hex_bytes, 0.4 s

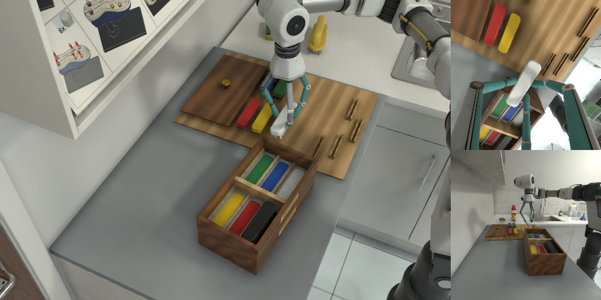R 160 927 953, 8 100 -5, 88 -10 -47, 34, tips 0 -29 200, 15 12 198, -18 12 198. Base. Camera 1087, 0 74 67, 100 0 0

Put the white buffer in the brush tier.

397A4C8406C67F88A7E4B8008008007E8817800819817800800800800
